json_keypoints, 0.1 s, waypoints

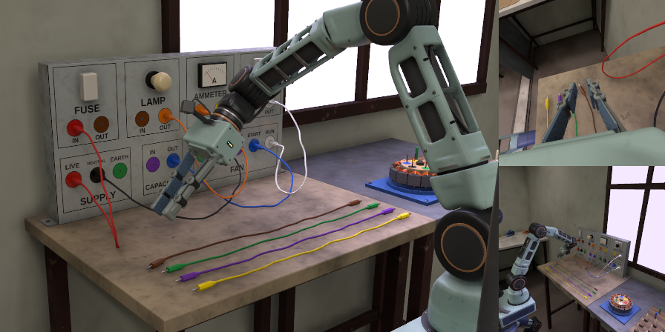R 520 232 108, -2 71 -70, 100 2 -1, 25. Base. Camera -421 831 504, 74 -62 -28, -64 -77 2
{"arm": {"points": [522.8, 147.0, 192.1, 497.6, 231.7, 107.9, 542.3, 232.6, 107.3]}, "base": [0.0, 0.0, 0.000]}

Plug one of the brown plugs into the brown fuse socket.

{"arm": {"points": [527.1, 166.7, 160.0, 487.2, 245.6, 75.8, 531.0, 254.5, 75.3]}, "base": [-0.1, -0.3, 0.000]}
